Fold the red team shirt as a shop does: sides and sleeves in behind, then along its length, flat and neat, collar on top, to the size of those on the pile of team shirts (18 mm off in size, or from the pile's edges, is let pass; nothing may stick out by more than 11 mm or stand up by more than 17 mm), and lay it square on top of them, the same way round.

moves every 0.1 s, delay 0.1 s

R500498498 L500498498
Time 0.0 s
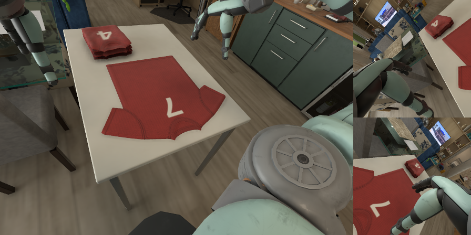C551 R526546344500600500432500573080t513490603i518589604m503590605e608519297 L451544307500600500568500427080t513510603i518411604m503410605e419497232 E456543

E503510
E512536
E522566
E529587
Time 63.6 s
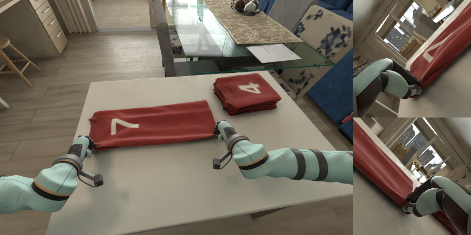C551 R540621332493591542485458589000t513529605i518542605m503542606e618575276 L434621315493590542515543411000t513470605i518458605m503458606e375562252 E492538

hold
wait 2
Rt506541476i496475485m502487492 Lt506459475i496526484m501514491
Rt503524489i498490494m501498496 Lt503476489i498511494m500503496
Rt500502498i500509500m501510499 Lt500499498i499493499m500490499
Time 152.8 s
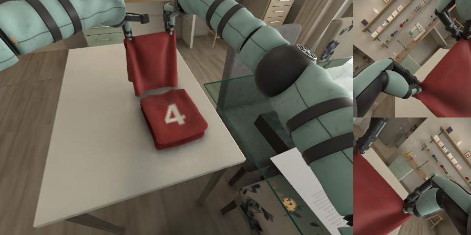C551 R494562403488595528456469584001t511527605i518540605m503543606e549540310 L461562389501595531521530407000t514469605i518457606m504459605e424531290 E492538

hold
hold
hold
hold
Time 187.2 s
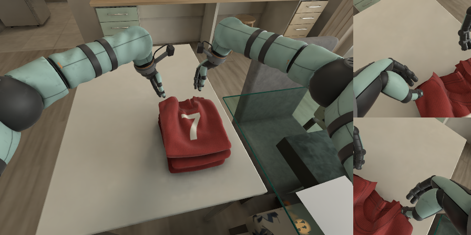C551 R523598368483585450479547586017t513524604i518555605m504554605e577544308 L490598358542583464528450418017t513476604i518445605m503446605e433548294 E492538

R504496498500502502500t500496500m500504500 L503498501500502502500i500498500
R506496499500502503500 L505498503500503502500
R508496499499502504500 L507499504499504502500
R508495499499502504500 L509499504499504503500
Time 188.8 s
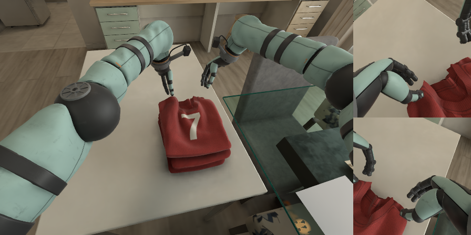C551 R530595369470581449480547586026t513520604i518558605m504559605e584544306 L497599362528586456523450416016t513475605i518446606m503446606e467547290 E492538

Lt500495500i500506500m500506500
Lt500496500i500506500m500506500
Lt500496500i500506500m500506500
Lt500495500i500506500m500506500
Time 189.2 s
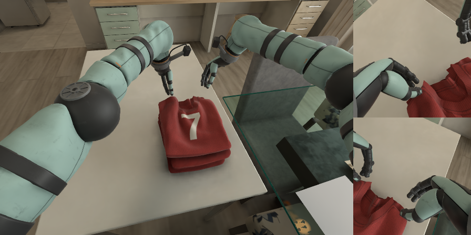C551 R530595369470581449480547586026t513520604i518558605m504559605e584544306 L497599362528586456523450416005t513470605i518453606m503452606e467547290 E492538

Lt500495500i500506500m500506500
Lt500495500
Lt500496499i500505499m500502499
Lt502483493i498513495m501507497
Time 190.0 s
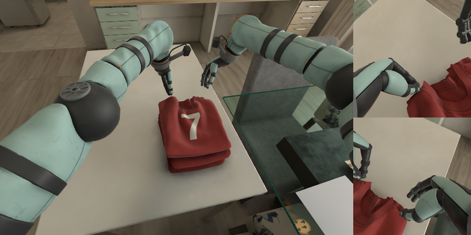C551 R530595369470581449480547586026t513520604i518558605m504559605e584544306 L497599363528586456523450416000t512464604i518459605m503460605e467547290 E492538

Lt501499499
Lt501497498
Lt501497499i500502499m501501500
hold
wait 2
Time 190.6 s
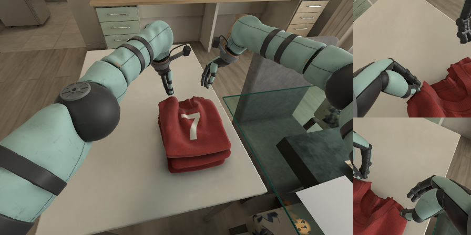C551 R530595369470581449480547586026t513520604i518558605m504559605e584544306 L497599363528586456523450416000t512465604i518458605m504459605e467547290 E492538

hold
L499498496501500500500t500498499i500501500m500499500e483502505
L500498495502501500500t500505500i500494501m500493500e470502509
L499499494503501500500t500512501i500487501m500489501
L500498494504500500500t500514500i500485500m500487500
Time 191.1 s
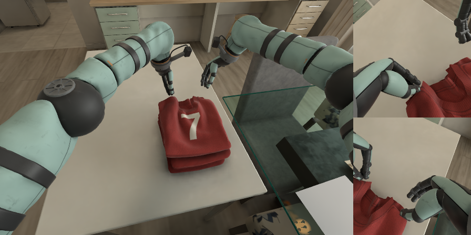C551 R530595369470581449480547586026t513520604i518558605m504559605e584544306 L498599362527587458522452415002t512469604i519453607m504454605e457547293 E492538

L502498495505501500500i500486500m500489500
L503498495506501500500t500505500i499494499
L503498496506501501500i499499499
L503499496506501501500
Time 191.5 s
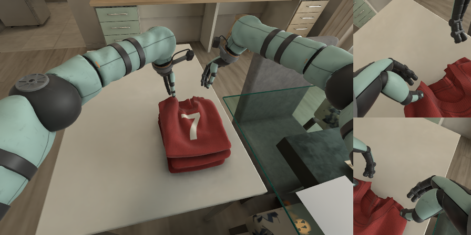C551 R530595369470581449480547586026t513520604i518558605m504559605e584544306 L499600361526590465522459411023t512479604i518442606m504443605e450547294 E492538

L502502497504501500500
L502505497502501499500
L502508498
L501510498501500500500
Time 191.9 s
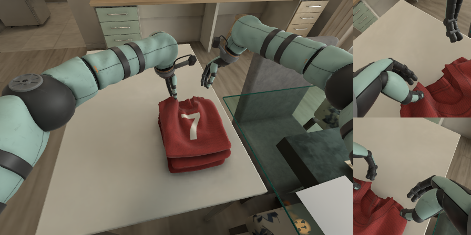C551 R530595369470581449480547586026t513520604i518558605m504559605e584544306 L501602361525592469521464409023t512479604i518443605m504443605e447548294 E492538

L501506496
L500501495
L499499495
L499499495
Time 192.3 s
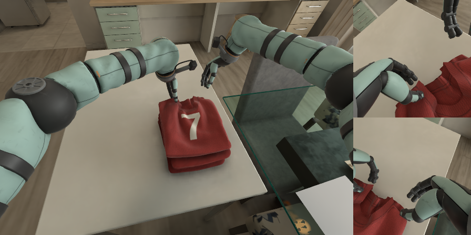C551 R530595369470581449480547586026t513520604i518558605m504559605e584544306 L501605360525592470521465409023t512479604i518443605m504443605e446549294 E492538

L499498496
hold
hold
hold
L499499498498499500500t500494500i500505500m500505500
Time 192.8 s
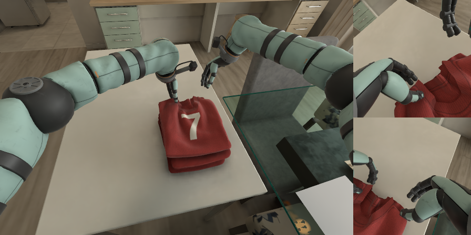C551 R530595369470581449480547586026t513520604i518558605m504559605e584544306 L501605360525592470521464409023t512479604i518443605m504443605e446549294 E492538

L499500499496499499500
L500500499495500499500i500506500m500505500
L500500498496500499500t500495500i500506500m500505500
L500499498498500499500t500496500i500506500m500505500
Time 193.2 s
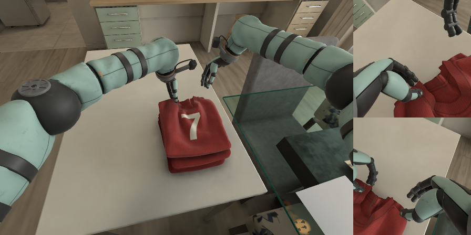C551 R530595369470581449480547586026t513520604i518558605m504559605e584544306 L501605360526590465521459411014t512474605i518447606m504447605e449550294 E492538

Lt500496500i500506500m500505500
L498498498500500500500t500495500i500506500m500505500
Lt500495500i500506500m500505500
Lt500495500i500507499m500505500
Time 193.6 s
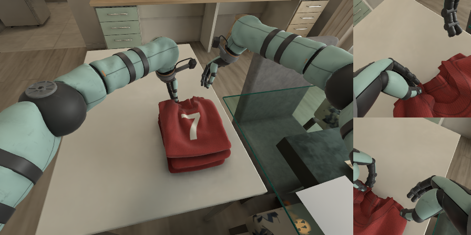C551 R530595369470581449480547586026t513520604i518558605m504559605e584544306 L502605360527589463521457412003t513469605i518454606m504453605e451550294 E492538

Lt500495500i500507498m500505500
Lt500494500m500506500
L499498497t500493499m500506499
Lt501488497i499506498m500504498
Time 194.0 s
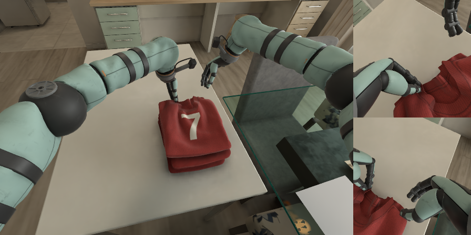C551 R530595369470581449480547586026t513520604i518558605m504559605e584544306 L502605360526589463521457412000t512467606i518459605m504457606e451550294 E492538

Lt503471487i497518491m500510494
Lt506459475i495527483m501514491
Lt508456471i495529481m501515491
hold
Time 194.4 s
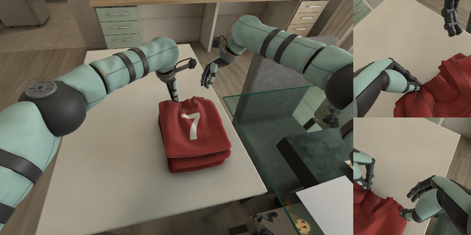C551 R530595369470581449480547586026t513520604i518558605m504559605e584544306 L502605360526589463521457412000t511460604i518461604m504462605e451550294 E492538

Lm501514491
Lt508462473
L498498497t508462473
hold
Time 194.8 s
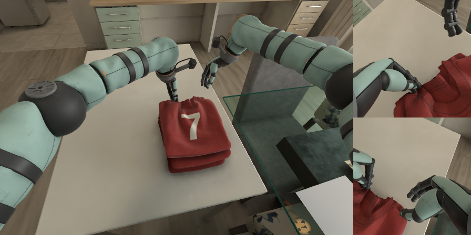C551 R530595369470581449480547586026t513520604i518558605m504559605e584544306 L501605360526589463521457412000t512458604i518462604m503462605e450550294 E492538

hold
hold
L499497498t507466478i496522486m501510493
L499495498t504487492i499506496m500497498
L498493498501499499500t501515501i501485502m500482501
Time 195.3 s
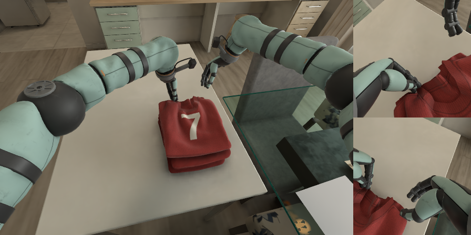C551 R530595369470581449480547586026t513520604i518558605m504559605e584544306 L501605360526589463521457412000t512457603i519461605m503461605e450550294 E492538

L497491499502499499500t501522501i500479501m499478501
L497490499t501524502
L498490499501500499500t500518501i499487500m500489500
L498491499502499499500t500509500i499495500
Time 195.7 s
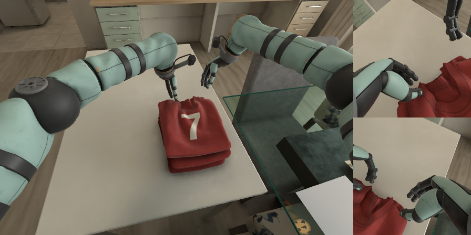C551 R530595369470581449480547586026t513520604i518558605m504559605e584544306 L501602360528590465521459411022t513477605i519442606m503441606e449549294 E492538

L497491499502499499500i499498500
L498493498
L498494498
hold
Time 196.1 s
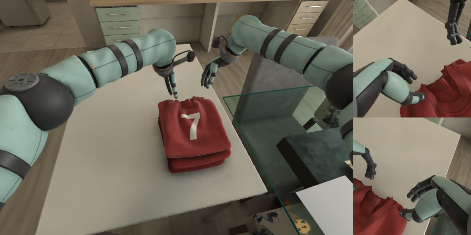C551 R530595369470581449480547586026t513520604i518558605m504559605e584544306 L500599361529590467522460411031t513482604i518439606m503439605e446547294 E492538

hold
hold
L499498498501502500500t500505500i500495500m500495500
L499498497502504500500t500509500i500491500m500491500
L498497496502507500500
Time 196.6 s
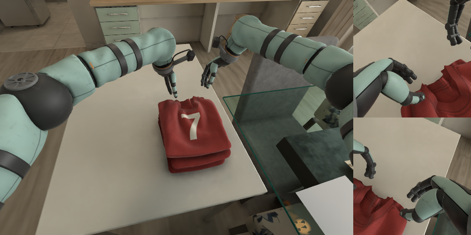C551 R530595369470581449480547586026t513520604i518558605m504559605e584544306 L500599361528590467520461410035t513484604i518437606m503436605e445547294 E492538

L498496496503510500500
L498496495504512500500
L497496495505515501500
L498495495505517501500
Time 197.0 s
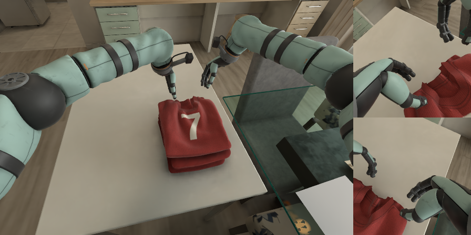C551 R530595369470581449480547586026t513520604i518558605m504559605e584544306 L500598359522592468505466406048t513491604i518430606m503430605e441547294 E492538

L498495494505518501500e492500499
L498496494505518501500
L497496494505518501500
L498497494506518501500
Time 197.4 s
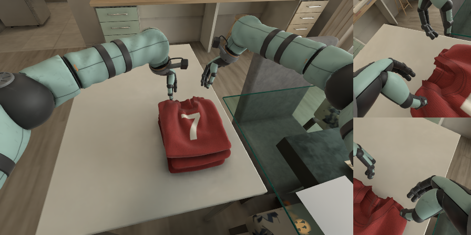C551 R530595369470581449480547586026t513520604i518558605m504559605e584544306 L499597358512595471479474406048t513491604i518430606m503430605e436547294 E492538

L498497494506518501500
L499497494505518501500
L499498494505518501500
L499498495505518501500
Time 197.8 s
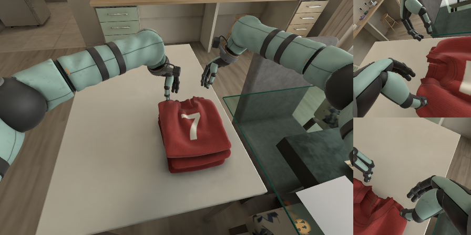C551 R530595369470581449480547586026t513520604i518558605m504559605e584544306 L498596356503597477454481413048t513491604i518430606m503430605e433550294 E492538

L498498495505518501500
L499498494505518501500
L499498494505518501500
L499498494505518501500
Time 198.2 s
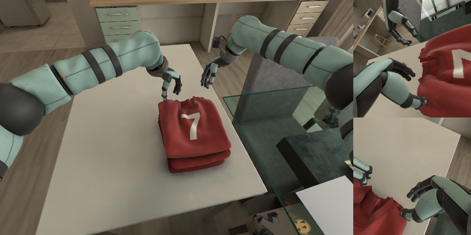C551 R530595369470581449480547586026t513520604i518558605m504559605e584544306 L498596355496599486432486428048t513491604i518430606m503430605e431552293 E492538

L499499494505518501500
L500499495504516500500
L499500495502513499500
L499502494501511499500
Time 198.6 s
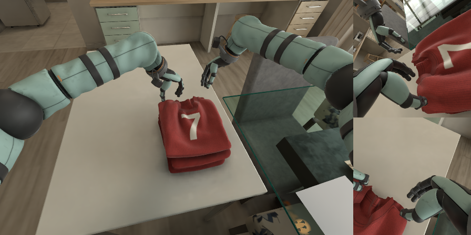C551 R530595369470581449480547586026t513520604i518558605m504559605e584544306 L498596353492599494416490447048t513491604i518430606m503430605e429555293 E492538

L500504494501510499500
L500505496500510499500
L499506497500508499500
L499505498500504500500
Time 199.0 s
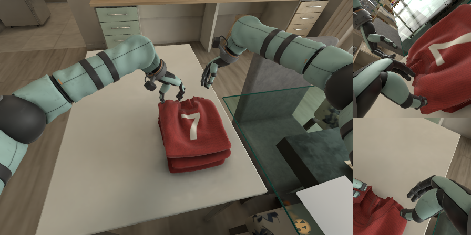C551 R530595369470581449480547586026t513520604i518558605m504559605e584544306 L498599352493600496409492460048t513491604i518430606m503430605e430558292 E492538

L499504498
L499505498
L500505498
L500504498
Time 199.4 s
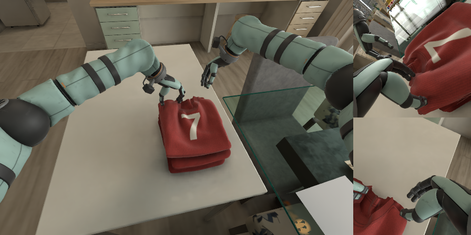C551 R530595369470581449480547586026t513520604i518558605m504559605e584544306 L498602352492600496408491462048t513491604i518430606m503430605e430559292 E492538

L499502499
L499501499
L499500498
L499500498
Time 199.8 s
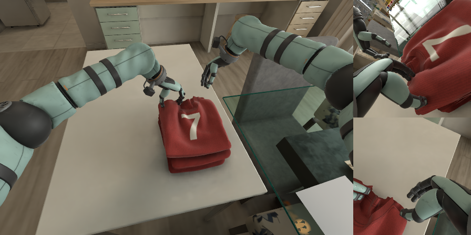C551 R530595369470581449480547586026t513520604i518558605m504559605e584544306 L498604352492600496408491462048t513491604i518430606m503430605e430560292 E492538

hold
hold
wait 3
L500498499
hold
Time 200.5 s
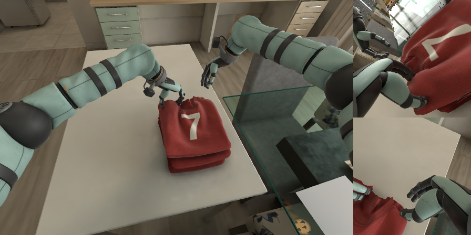C551 R530595369470581449480547586026t513520604i518558605m504559605e584544306 L498604352492600496408491462049t513491604i518430606m503430605e431561292 E492538

hold
L499498499
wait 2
L499499498502501498500
L498499498503501496500
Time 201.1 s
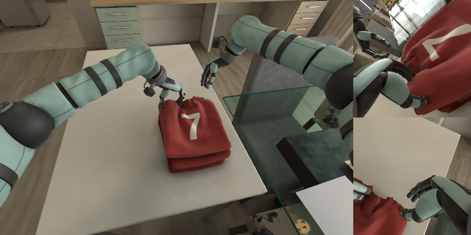C551 R530595369470581449480547586026t513520604i518558605m504559605e584544306 L498604352493600497408493463049t513491604i518430606m503430605e430561292 E492538

L498499498502500496500
L498500498502500496500
hold
hold
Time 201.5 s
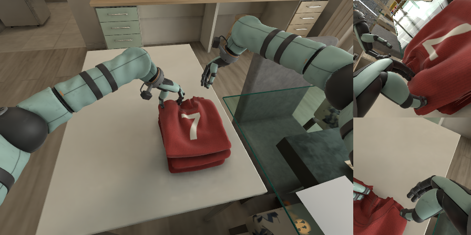C551 R530595369470581449480547586026t513520604i518558605m504559605e584544306 L498604352499600500407499463049t513491604i518430606m503430605e427563291 E492538

hold
Lt500501500
Lt500494500i500504500m500505500
hold
Li500504500
Lt500496500i500505500m500505500
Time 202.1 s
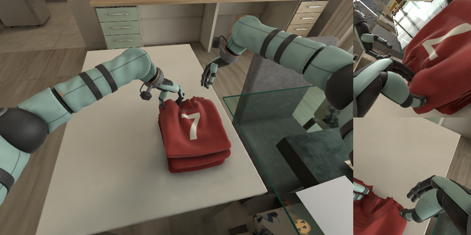C551 R530595369470581449480547586026t513520604i518558605m504559605e584544306 L498604352499600500407499463041t513487604i518433606m503434605e427563291 E492538

Lt500496500i500505500m500505500
Lt500496500i500506500m500505500
Lt500496500i500506500m500505500
Lt500496500i500506500m500505500
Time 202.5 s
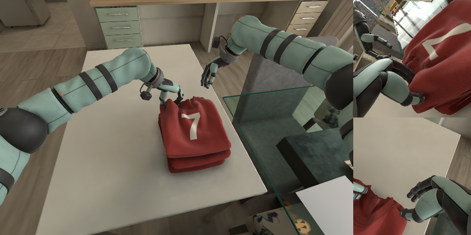C551 R530595369470581449480547586026t513520604i518558605m504559605e584544306 L498604352499600500407499463032t513483605i518439606m503439605e427563291 E492538

Lt500496500i500506500m500505500
Lt500496500i500507500m500505500
Lt500496500i500507500m500505500
Lt500495500i500507500m500505500
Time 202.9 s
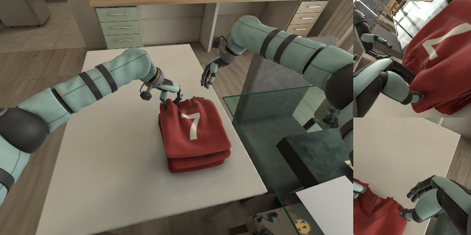C551 R530595369470581449480547586026t513520604i518558605m504559605e584544306 L498604352499600500407499463023t513480605i518445606m503444605e427563291 E492538

Lt500495500i500507499m500505500
Lt500495500i500508499m500505500
Lt499494500i500508499m500505500
Lt500493500m500505500
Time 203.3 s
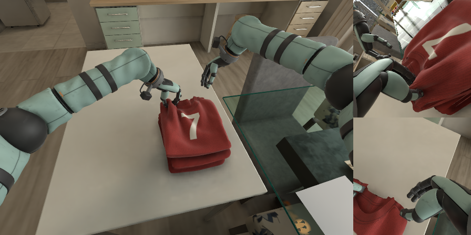C551 R530595369470581449480547586026t513520604i518558605m504559605e584544306 L498604352499600500407499463013t513476605i518452606m503450605e427563291 E492538

Lt500492500i500507499m500505500
Lt500495499i500507498m500506500
Lt500496499i499508498m500506500
Li499503499m501507499
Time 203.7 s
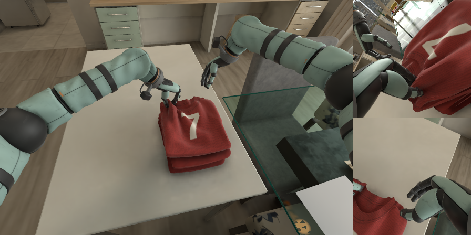C551 R530595369470581449480547586026t513520604i518558605m504559605e584544306 L498604352499600500407499463007t513475606i519455606m503454607e427563291 E492538

Lt500486496i498507497m501505497
Lt503468488i498517492m501509494
Lt505455476i497526485m501514491
Lt507452471i497529482m501515490
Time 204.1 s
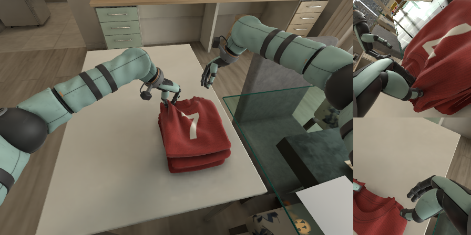C551 R530595369470581449480547586026t513520604i518558605m504559605e584544306 L498604352499600500407499463005t513475606i517458606m504457606e427563291 E492538

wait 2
Li496530481m501516490
hold
L499498499
L499497499
hold
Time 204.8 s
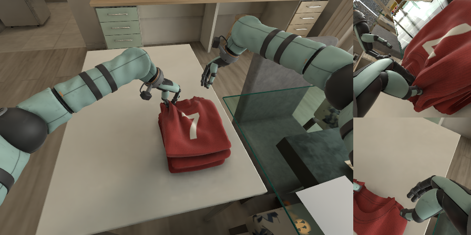C551 R530595369470581449480547586026t513520604i518558605m504559605e584544306 L498604352499600500407499463003t514473606i518457606m504457606e427563291 E492538

L500496499
hold
L499496498
L499496498
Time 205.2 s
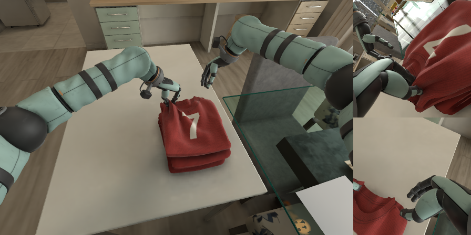C551 R530595369470581449480547586026t513520604i518558605m504559605e584544306 L498603352499600500407499463003t514473606i518457606m504457606e427563291 E492538

hold
hold
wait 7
L500495498
L500493497
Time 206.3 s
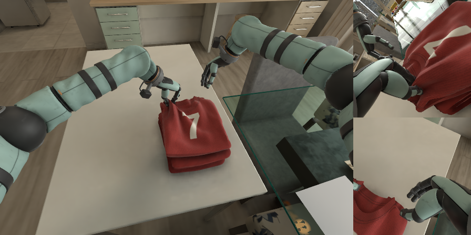C551 R530595369470581449480547586026t513520604i518558605m504559605e584544306 L498603352499600500407499463003t514473606i518457606m504457606e427562291 E492538

L500490496
L501487496
L501485496
L501485495e500489502
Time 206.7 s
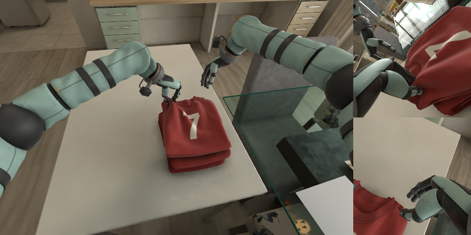C551 R530595369470581449480547586026t513520604i518558605m504559605e584544306 L498599351498600500407499463003t514473606i518457606m504457606e426560291 E492538

L502484495e500489502
L502484495500499500500
L501485495
L501486496
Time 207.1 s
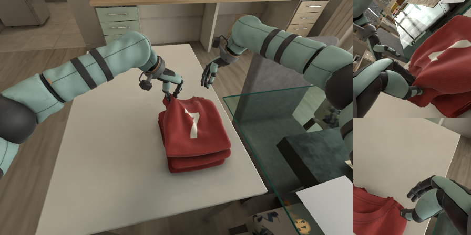C551 R530595369470581449480547586026t513520604i518558605m504559605e584544306 L499592349498600500408498462003t514473606i518457606m504457606e425555292 E492538

L501490496499500500500
L500493497
L500495498
hold
